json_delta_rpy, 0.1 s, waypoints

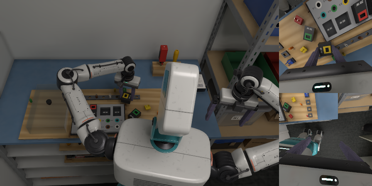R 240 -240 1213, 0 0 -100, 0 -100 0, 128. L 477 209 944, 0 0 -100, 11 99 0, 53. Base. Camera -352 70 2030, 62 5 -78, 16 -98 7

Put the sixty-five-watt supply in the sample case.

{"right": {"position": {"x": 0.7, "y": -0.3, "z": -0.2}}, "left": {"position": {"x": -52.3, "y": 61.5, "z": -5.9}, "rotation": {"roll": 0.2, "pitch": 0.3, "yaw": -41.3}, "grip": 0.34}, "base": {"forward": -0.1, "left": 0.0, "turn_left": 0.0}}
